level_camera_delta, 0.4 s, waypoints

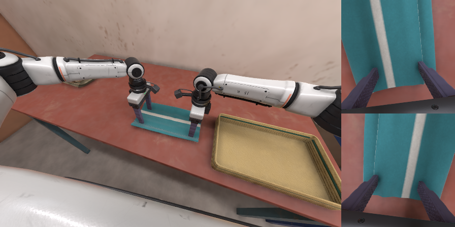R 110 468 311, 0 100 0, 30 0 95, 88. L -134 468 388, 0 100 0, -30 0 -95, 88. Base. Head 12 50. Camera 1288, 0 77 64, 100 0 0

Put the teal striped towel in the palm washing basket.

R500507500 L500508500 B500500500 E499500
